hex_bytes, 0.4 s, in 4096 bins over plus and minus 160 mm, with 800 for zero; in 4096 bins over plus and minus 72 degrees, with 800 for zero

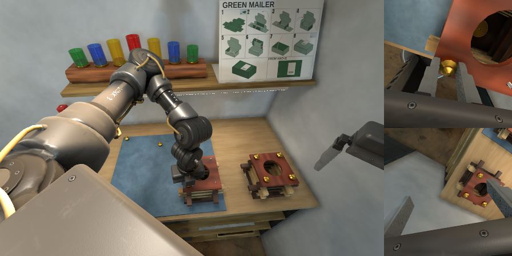R 319 296 138, 0 100 0, -73 0 68, 110. L -14 595 274, 0 100 0, 98 0 22, 25. Base. Head 32 46. Camera 765, 0 72 70, 100 0 0

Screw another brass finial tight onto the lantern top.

8008008008008008000008047FE8017FE7FBD52DBE800800800800800
